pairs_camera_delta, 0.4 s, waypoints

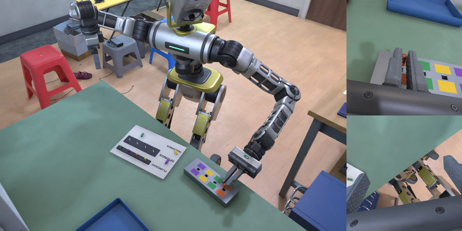R -325 -240 1175, 0 73 68, -31 -65 70, 110. L 184 227 950, -70 64 -31, -69 -49 54, 8. Base. Camera 879, -1 -73 -68

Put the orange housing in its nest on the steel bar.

R: position x=+0 y=+0 z=+0 | L: position x=+0 y=+10 z=+10 grip=-1 | base forward=+0 left=+0 turn_left=+0.0
